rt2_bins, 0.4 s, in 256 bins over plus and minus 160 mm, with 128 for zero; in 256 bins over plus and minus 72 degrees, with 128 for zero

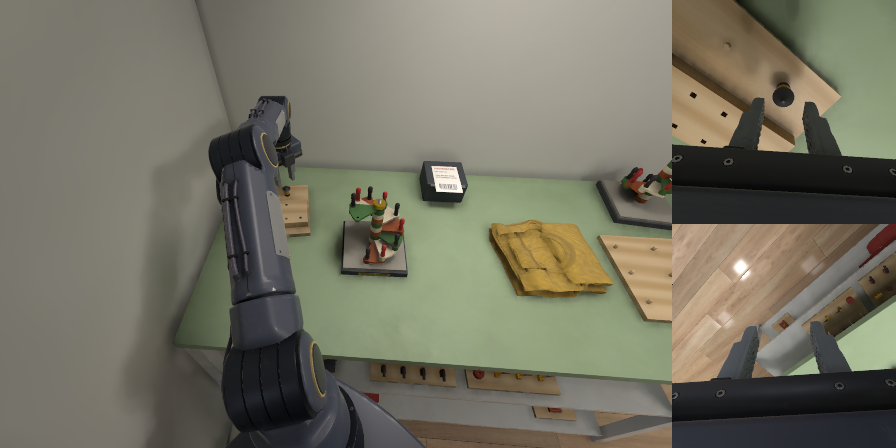R 406 -320 241, 0 0 -100, -6 100 0, 50. L 443 682 79, 0 0 -100, 100 -9 0, 37. Base. Head 45 49. Camera 28 56 728, 46 46 -76, 70 -71 0

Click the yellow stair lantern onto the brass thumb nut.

0 128 128 128 128 128 128 139 128 127 114 128 128 128 168 128 128 128 128 128
